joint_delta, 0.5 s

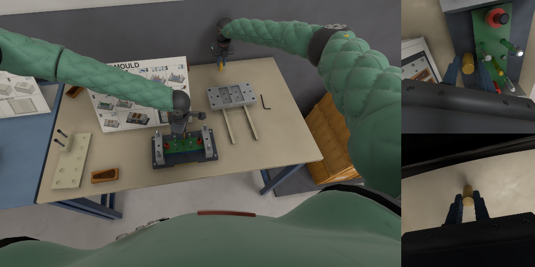R joints 71 26 -96 52 -95 68 -154, 985 -260 898, 0 0 -100, 3 -100 0, 21. L joints 84 23 -123 113 68 -61 -15, 567 0 912, 0 1 -100, -92 38 0, 32. Torso joints 913. Base. Head -9 60. Camera 135 -12 1654, 49 -8 -87, -15 -99 0

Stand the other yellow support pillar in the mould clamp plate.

R531527502557502529524479 L542517514543533482504500 B500500500 E500500
